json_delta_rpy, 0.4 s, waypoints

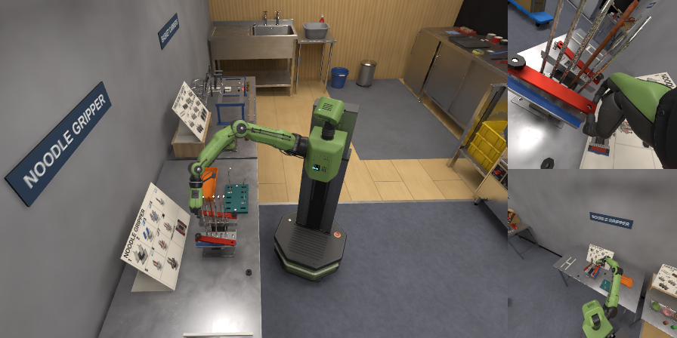R 595 -471 936, 2 -5 -100, 92 39 0, 12, tips 18 27 107, 18 66 108, 6 44 63, -10 41 57. Base. Camera 1303 133 1973, -70 -31 -65, -39 92 -2

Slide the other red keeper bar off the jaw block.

{"arm": {"position": {"x": -4.4, "y": -1.1, "z": -0.6}, "rotation": {"roll": 2.1, "pitch": 0.8, "yaw": -1.5}, "grip": 0.00, "thumb": {"thumb_x": 0.7, "thumb_y": 10.8, "thumb_z": -4.3}, "index": {"index_x": 1.6, "index_y": -11.0, "index_z": -5.2}, "middle": {"middle_x": 0.0, "middle_y": 1.0, "middle_z": -0.8}, "ring": {"ring_x": 0.0, "ring_y": 1.0, "ring_z": -0.9}}, "base": {"forward": -0.1, "left": 0.0, "turn_left": 0.0}}
